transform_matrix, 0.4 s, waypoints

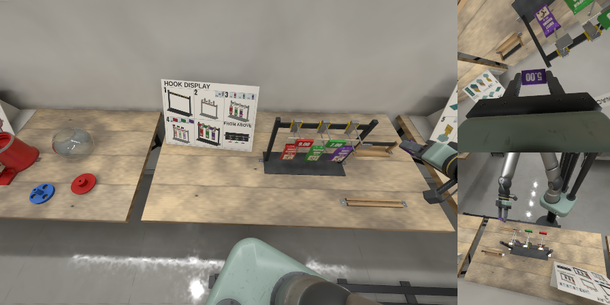R 529 -117 323, 73 29 -62, -8 94 34, 51. Base. Camera -5 185 775, 49 28 -83, 49 -87 0
matrix: -0.681 -0.079 0.728 0.529 0.201 0.936 0.290 -0.117 -0.704 0.344 -0.621 0.323; gripper: 0.051
base: 0.000 0.000 0.000

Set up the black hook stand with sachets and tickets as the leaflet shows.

matrix: -0.591 -0.325 0.738 0.517 -0.146 0.943 0.299 -0.064 -0.794 0.069 -0.604 0.327; gripper: 0.040
